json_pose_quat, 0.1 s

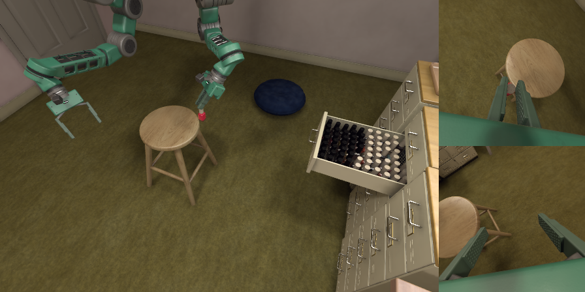R 398 -246 118, 33 48 -81, 82 -58 -1, 104. L 245 182 131, 31 -53 -79, -87 -50 0, 17. Base. Camera 952 398 774, -62 -12 -78, -15 99 -4
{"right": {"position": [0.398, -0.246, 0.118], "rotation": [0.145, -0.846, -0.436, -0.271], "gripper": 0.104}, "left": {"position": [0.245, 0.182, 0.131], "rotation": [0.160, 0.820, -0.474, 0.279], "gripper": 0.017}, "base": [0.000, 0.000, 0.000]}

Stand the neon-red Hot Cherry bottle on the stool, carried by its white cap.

{"right": {"rotation": [0.145, -0.845, -0.436, -0.272]}, "left": {"position": [0.232, 0.124, 0.115], "rotation": [0.180, 0.788, -0.521, 0.272], "gripper": 0.011}}
